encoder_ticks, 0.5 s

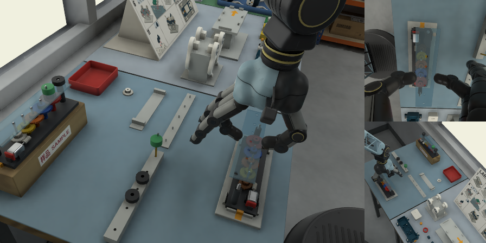R joints 0 23 19 127 -14 31 32, 547 139 90, 2 0 -100, 100 -5 2, 35, tips 0 -30 158, 30 100 174, 0 28 161, -30 100 174. Torso joints 429. Camera 595 589 502, 15 -74 -66, -96 -26 8
2050,2307,2260,3491,1886,2405,2413,35,0,-30,158,30,100,174,0,28,161,-30,100,174,429

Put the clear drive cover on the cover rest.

2112,2378,2247,3354,1888,2472,2318,21,0,-28,157,30,100,174,0,24,159,-30,100,174,429
